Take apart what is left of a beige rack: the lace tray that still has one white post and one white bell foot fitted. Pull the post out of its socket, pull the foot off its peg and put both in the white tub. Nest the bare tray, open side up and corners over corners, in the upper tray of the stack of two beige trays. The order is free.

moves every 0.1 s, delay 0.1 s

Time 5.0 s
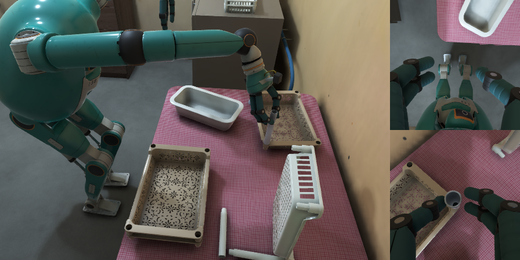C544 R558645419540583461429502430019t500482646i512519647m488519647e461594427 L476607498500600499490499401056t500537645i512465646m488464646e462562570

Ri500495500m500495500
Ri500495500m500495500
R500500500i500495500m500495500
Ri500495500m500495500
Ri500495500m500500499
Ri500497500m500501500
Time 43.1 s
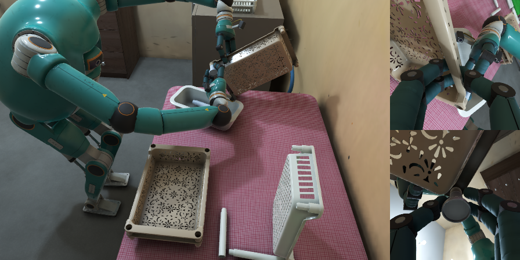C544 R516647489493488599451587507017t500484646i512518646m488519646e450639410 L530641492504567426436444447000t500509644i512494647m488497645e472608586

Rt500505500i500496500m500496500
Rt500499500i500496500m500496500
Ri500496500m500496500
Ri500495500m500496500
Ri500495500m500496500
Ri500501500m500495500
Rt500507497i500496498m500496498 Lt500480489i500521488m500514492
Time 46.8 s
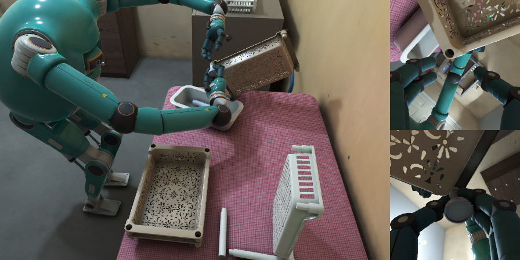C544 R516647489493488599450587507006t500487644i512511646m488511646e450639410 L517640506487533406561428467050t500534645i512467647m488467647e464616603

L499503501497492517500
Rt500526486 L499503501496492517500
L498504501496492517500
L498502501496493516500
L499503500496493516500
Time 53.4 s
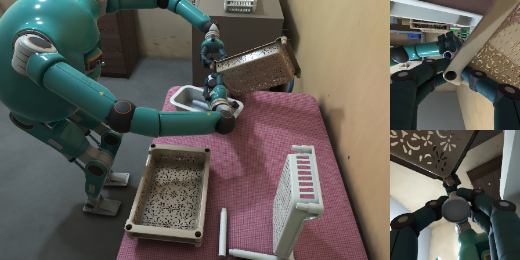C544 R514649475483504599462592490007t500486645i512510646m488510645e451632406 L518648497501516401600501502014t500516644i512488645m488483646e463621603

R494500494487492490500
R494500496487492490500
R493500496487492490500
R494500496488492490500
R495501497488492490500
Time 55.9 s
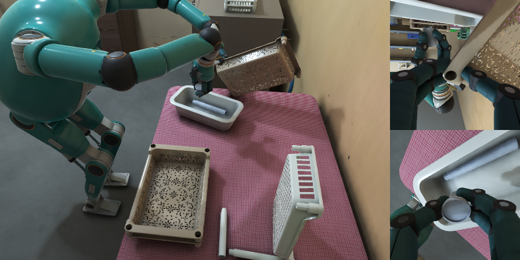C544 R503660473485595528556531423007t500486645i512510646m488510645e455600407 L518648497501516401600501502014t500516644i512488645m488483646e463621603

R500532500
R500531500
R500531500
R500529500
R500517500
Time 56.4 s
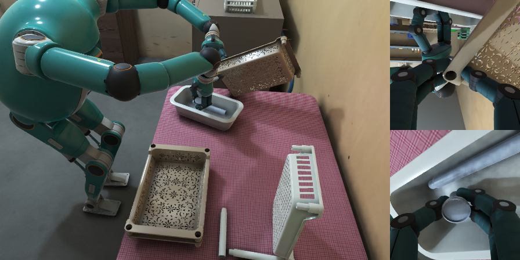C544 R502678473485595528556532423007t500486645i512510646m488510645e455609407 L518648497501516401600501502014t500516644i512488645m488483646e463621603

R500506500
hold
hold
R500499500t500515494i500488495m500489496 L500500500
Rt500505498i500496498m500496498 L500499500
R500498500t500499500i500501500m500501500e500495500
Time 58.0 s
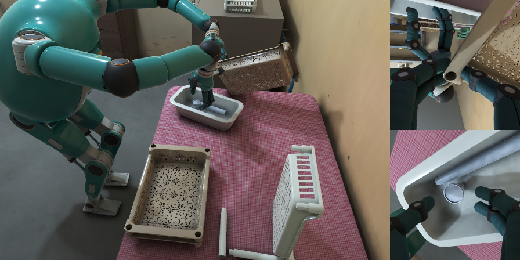C544 R502664472486595527557530423054t500463646i512535647m488535647e454600406 L518646497501517401600502502013t500516644i512488645m488483646e463620604

R488467475493490492500 L500480500
R485472469492488490500 L498473497502501497500
R485475468492488490500e478477477 L496470492505503495500
R485476468491488490500e477480478 L494475485508506493500
R485476468491488490500e476485478 L494483481510508491500
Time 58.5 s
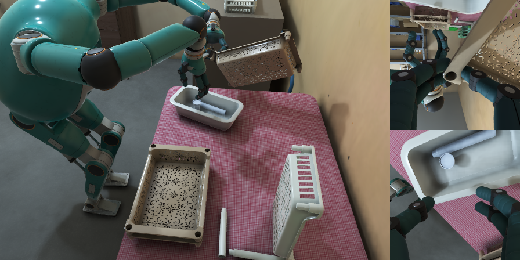C544 R495646455501599511576507435055t500463646i512536646m488536647e443588393 L517633494498524403600495497013t500516644i512488645m488483646e465609602

R485477467491487490500e474487478 L493489479512509490500
R485477467491487490500e471486478 L492491478512509490500
R485477468491488490500 L492492478512508490500
R485478469491488490500 L492492478512508490500
R485479469492488490500 L491493477512508490500
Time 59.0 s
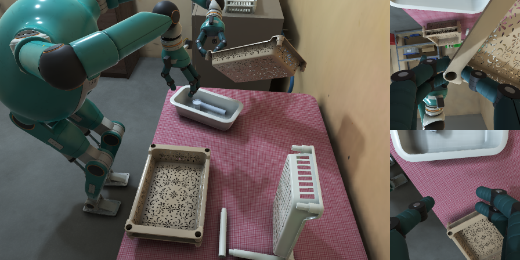C544 R488634439518598499587483454055t500463646i512536646m488536647e427582381 L513629483489544411596482480013t500516644i512488645m488483646e470596590

R485480468492488490500 L489494476512508490500
R485481468491488490500 L487495475513509489500t500472484i500517493m500524489e503472468
R485481468491488490500 L487496475512509489500
R485481469491488489500 L485497473512508490500
R486482469491488489500 L483499471512508490500
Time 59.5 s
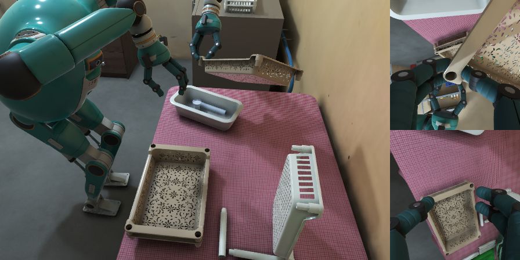C544 R481623421539592491589460479055t500463646i512536646m488536646e406582371 L506627470485565426587472459013t500516644i512488645m488483646e471583572

R486483469491488490500 L480501469512508490500
R485484468491488490500 L479502468512508490500
R485483468491488490500 L477503468512509490500
R486484471492488491500 L477503467512509490500
R491490482495493494500 L477503466512508490500
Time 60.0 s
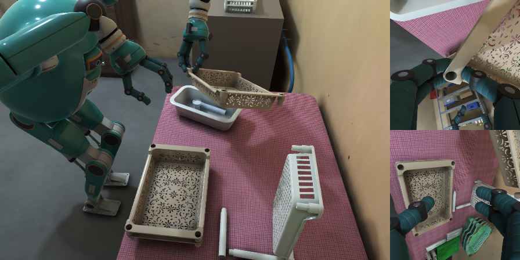C544 R473613402561579489579440510055t500463646i512536646m488536647e379586366 L494629451488585448571471436013t500516644i512488645m488484646e468574549

R497497494 L477503467511508490500
L477504467511508489500
R501500500500500500500 L478504469510508490500
L485501480506505494500
hold
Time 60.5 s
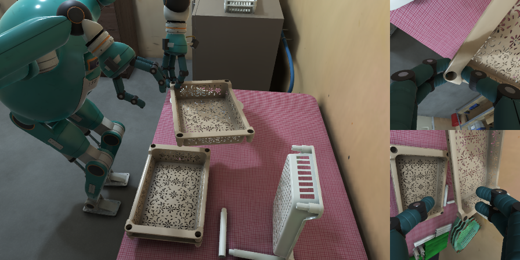C544 R473612400563577489578438512055t500463646i512536646m488536647e376586366 L482631435497594467557474422013t500516644i512488645m488484646e459571526

hold
L501500501
R501502500t500504500i500496500m500496500
R509516498503498499500t500505500i500495500m500495500
R517530497505496498500t500505500
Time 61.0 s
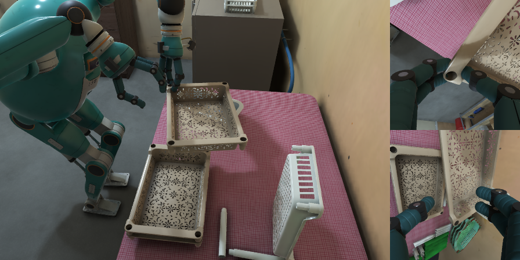C544 R473613401563577490578438512052t500465646i512534647m488534647e376586366 L482631435497594467557474422013t500516644i512488645m488484646e459571526

R518535495505496498500t500505500i500495500m500495500
R516532496504497498500t500505500i500495500m500495500 Li500516494
R514528498502498499500t500505500i500495500m500495500
R511523499t500505500i500495500m500495500
R506513499t500505500i500495500m500495500
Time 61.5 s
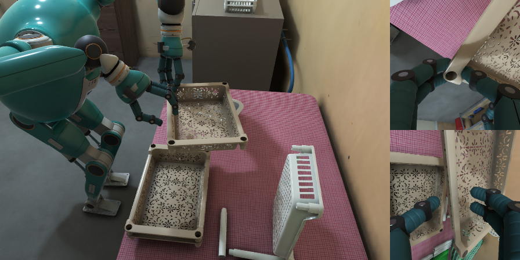C544 R483631399565576499575435512036t500473646i512527647m488526647e378586366 L483631435497594466557474422013t500516644i512488645m488484646e459571526

R502504500t500505500i500495500m500495500
Rt500505500i500495500m500495500
Rt500505500i500495500m500495500
Rt500505500i500495500m500495500
Rt500505500i500495500m500495500
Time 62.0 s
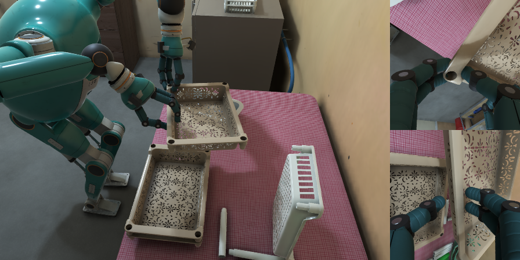C544 R483632399565576499575435512022t500480646i512520647m488519647e378586366 L483631435497594466557474422013t500516644i512488645m488484646e459571526

Rt500505500i500495500m500495500
Rt500505500i500495500m500495500
Rt500505500i500495500m500495500
Rt500505500i500495500m500495500
Rt500505500i500495500m500495500
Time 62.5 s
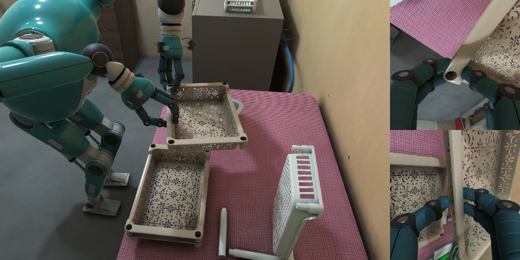C544 R483632399565576499575435512009t500487646i512513647m488513647e378586366 L483631435497594466557474422013t500516644i512488645m488484646e459571526

Rt500505500i500495500m500495500
Rt500505500i500495500m500495500
Rt500501499i500499499m500499499
Rt500512494i500491496m500491496
Rt500522487i500482491m500482491
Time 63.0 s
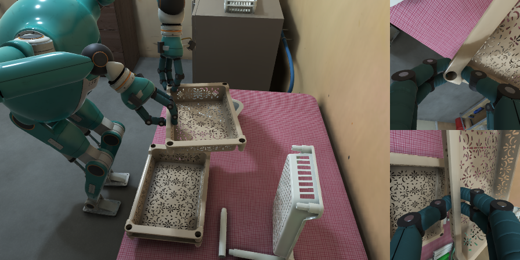C544 R483632399565576499575435512001t500491645i512510647m488509647e378586366 L483631435497594467557474422013t500516644i512488645m488484646e459571526

Rt500529481i500477487m500476487
Rt500526482
Rt500526483i500477487 L500500500500500500500t500478489i500512496m500519493
R499500499t500525484 L501499500t500492497i500504499m500507498
Lt500501500i500499500m500499500
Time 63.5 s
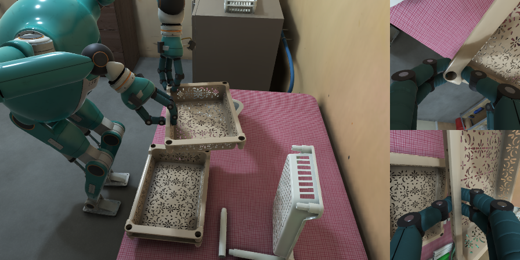C544 R483632399565576498576436512000t500495644i512508646m488508646e378586366 L483631435497594467556474421014t500516644i512488645m488483646e459571525

R499500499 L500499501t500502500i500498500m500498500
R499500499 L500499501t500502500i500497500m500497500
R499500499 L500498501t500503499i500495500m500497499
R499500499 Lt500513500i500482501m500488500
R499500499 L500498501t500516500i500483501m500487500
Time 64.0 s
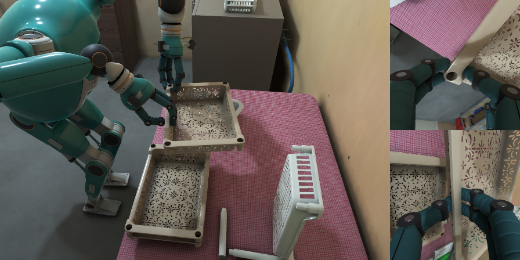C544 R483632399565576498576436512000t500495644i512508646m488508646e377586366 L483630436497594467556474422023t500521645i512484645m488479646e459571526

R499500499 L500497501t500511501e498496500
R499500499500501500500e499504499 L500493502t500504500m500496500e497493501
R499500499 L500488505
R500500499 L501482510t500499500
R498502497 L501479515
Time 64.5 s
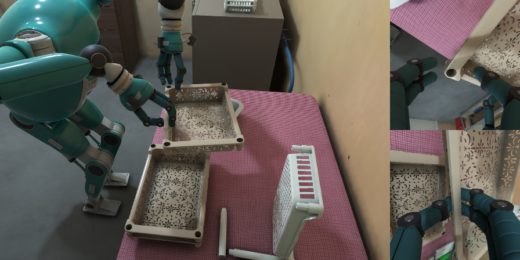C544 R482633398565576498576436511000t500495644i512508646m488508646e377587366 L483625438497594467557474422048t500533645i512468646m488468646e458567528

R492504490501502499500 L502480522
R486507482502504499500 L502482527
R482510476503505499500 L502482529
R480512473503505499500 L503482530
R480514473502505500500 L503482530
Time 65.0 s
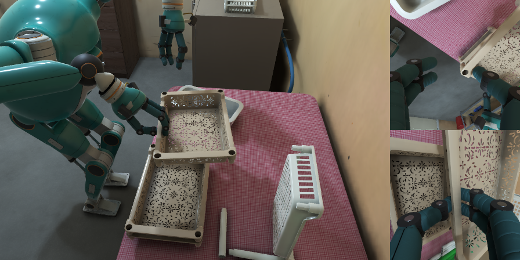C544 R476637389565576497576435504000t500495644i512508646m488508646e365588368 L484615451497594466557474422048t500533645i512468646m488468646e459560542

R481515475502505500500 L503483528
R481517476502505500500t500524485i500477487m500476487e477504506 L502490518
R482518477502504499500
R484518478502504499500
R485518479502504500500
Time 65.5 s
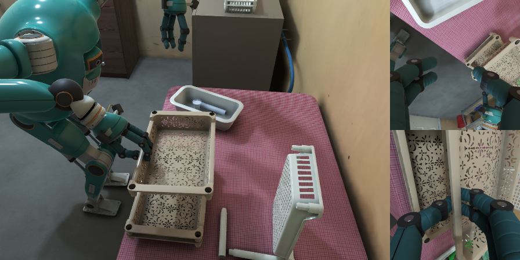C544 R466646376565575494575434495000t500494644i512508646m488508646e354589371 L485610460497594466556474422048t500533645i512468646m488468646e459558550

R490510488
R496503496501501500500
hold
L500500500
R501501500
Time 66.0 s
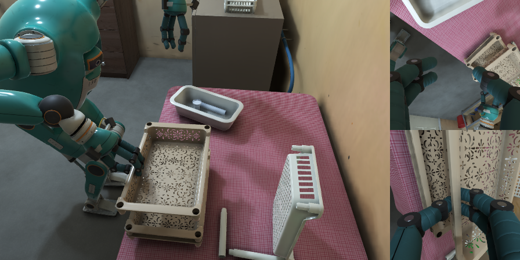C544 R463649371565576493575435491000t500494644i512508646m488508646e352589372 L485610460497594467556474422048t500533645i512468646m488468646e459558549

R502510500501500501500
R502519499501500503500
R502522499501500503500e511502495
R502520499502500502500
R501516500
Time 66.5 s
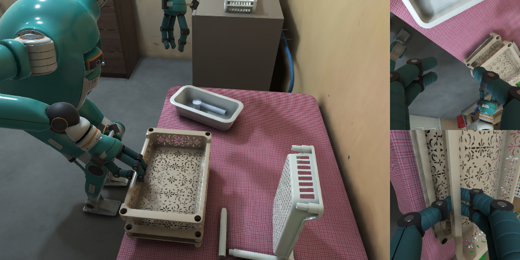C544 R464657371562578495578438490000t500494644i512508646m488508646e357589370 L485610460497594467556474422048t500533645i512468646m488468646e459557549

R500512500
R500510500
R500510500
R500511500
R500510500
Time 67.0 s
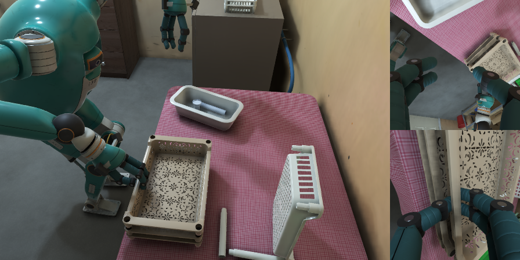C544 R464664371561579495578438490000t500494644i512508646m488508646e360588369 L485610460497594467556474422048t500533645i512468646m488468646e459558549

R500506500
hold
hold
R499498500
R499496501
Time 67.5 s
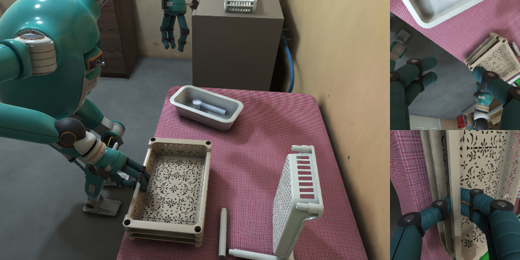C544 R464666371562579495578438490000t500494644i512508646m488508646e360588369 L485610460497594467556474422048t500533645i512468646m488468646e459558549

R499496500500499500500
R499498500
R500501500
R500503500
R500504500
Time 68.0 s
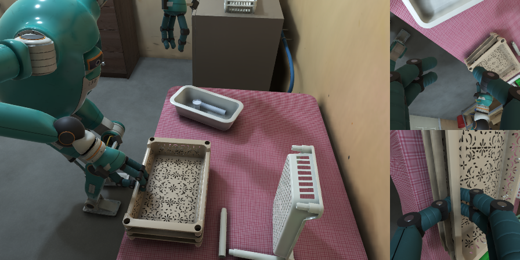C544 R464666371561579496578439490000t500494644i512508646m488508646e360588369 L485610460497594467556474422048t500533645i512468646m488468646e459558549

R500503500
Rt500523486i500476487m500476486
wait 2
Rt500501500i500511499m500511499
Rt500501500i500511500m500511500
Rt500499500i500509498m500510498
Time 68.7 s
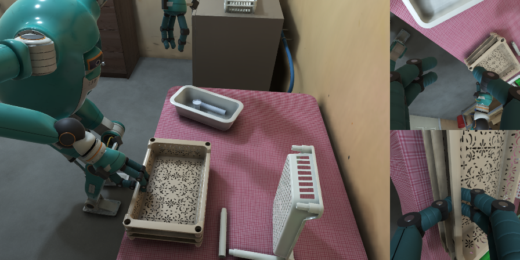C544 R464666371561579496578438490001t500496643i512514645m488514645e360588369 L485610460497594467556474422048t500533645i512468646m488468646e459558549

R500501500t500499501i500511499m500512500
Rt500499500i500515501m500516501
Ri500518502m500518502
Ri500518501m500518501
Ri500513500
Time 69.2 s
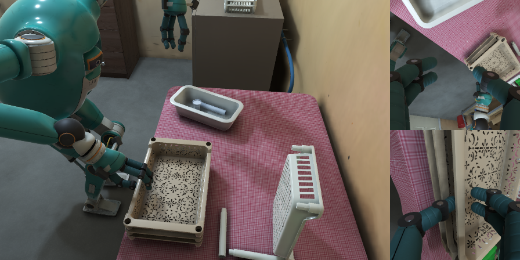C544 R464667371562579496578438490021t500496643i512534646m488535646e360588369 L485610460497594467556474422048t500533645i512468646m488468646e459558549

hold
hold
hold
hold
R494501501
R487500501e486501505
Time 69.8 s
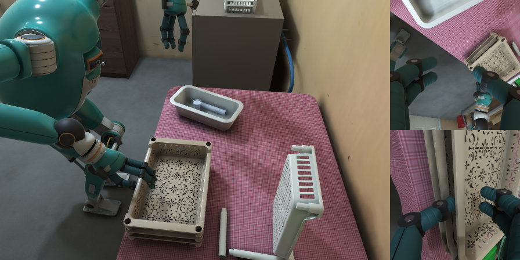C544 R463667371562579496578438490027t500497642i512542646m488541646e359588369 L485610460497594467556474422048t500533645i512468646m488468646e459558549

R483497501500500501500e482502506
R484490501500500502500
R489475500500500506500m500501500
R493461500501500510500i500501501e492498504
R495454501501500511500
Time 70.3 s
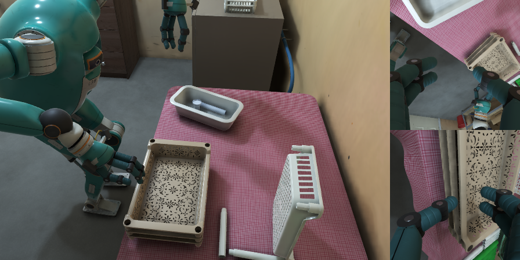C544 R456656371555584496583445490029t500495643i512542646m488542646e351587373 L485610460497594467556474422048t500533645i512468646m488468646e459558549

R494452502501500510500
R494452501502500511500
R495456501502500510500
R498473501501500506500e510500496
hold
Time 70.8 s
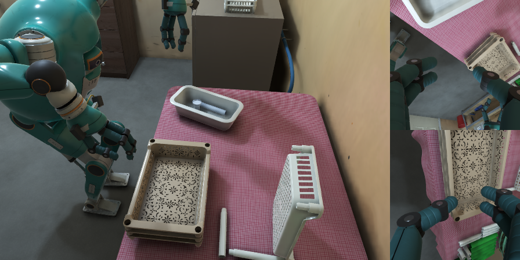C544 R452634372540592498591460490030t500495643i512543647m488542646e354586372 L485610460497594467556474422048t500533645i512468646m488468646e459558549

hold
hold
R500500500
hold
hold
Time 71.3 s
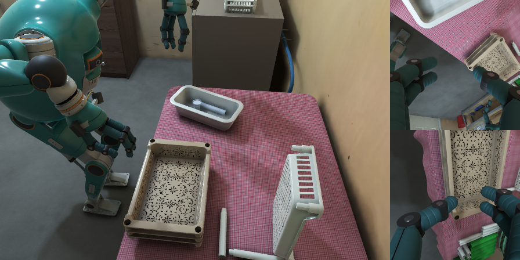C544 R452634372540592498591460490030t500495643i512543647m488542646e354586372 L485610460497594467556474422048t500533645i512468646m488468646e459558549

hold
hold
hold
hold
hold
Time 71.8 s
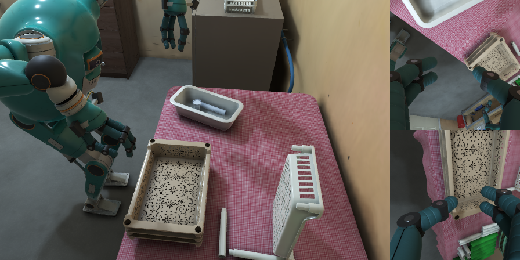C544 R452634372540592498591460490030t500495643i512543647m488542646e354586372 L485610460497594467556474422048t500533645i512468646m488468646e459558549

done
